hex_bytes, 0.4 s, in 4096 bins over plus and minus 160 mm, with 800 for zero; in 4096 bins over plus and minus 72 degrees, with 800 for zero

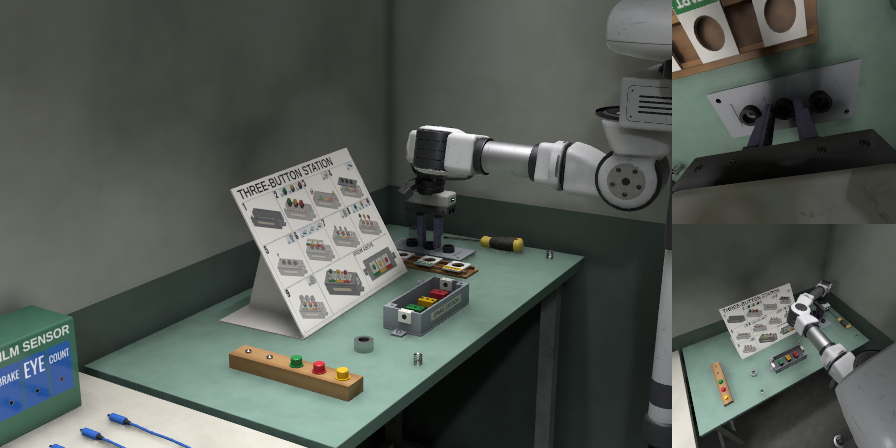R 208 649 2089, 0 100 -1, -83 1 55, 28. Camera 675, 0 28 96, 100 1 0

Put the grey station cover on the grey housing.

8137F676B800800807ED0
